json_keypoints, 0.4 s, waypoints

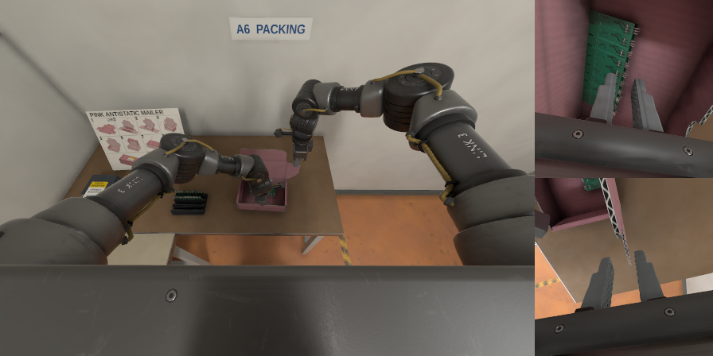R 581 -119 1016, 0 0 -100, 100 -6 0, 26. L 519 23 843, 31 -2 -95, -95 6 -31, 19. Base. Head 0 58. Camera 120 -1 1618, 53 0 -85, 0 -100 0
{"right": {"points": [580.9, -118.7, 1136.5, 558.1, -117.4, 1016.4, 603.7, -120.1, 1016.5]}, "left": {"points": [481.3, 25.2, 956.9, 500.0, 24.3, 836.8, 537.0, 21.9, 848.9]}, "base": [0.0, 0.0, 0.000], "head": [0.002, 1.010]}

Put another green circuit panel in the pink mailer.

{"right": {"points": [580.6, -118.2, 1136.8, 557.8, -116.9, 1016.8, 603.4, -119.6, 1016.8]}, "left": {"points": [481.3, 59.1, 1030.3, 489.7, 58.6, 909.0, 527.7, 56.4, 918.0]}}
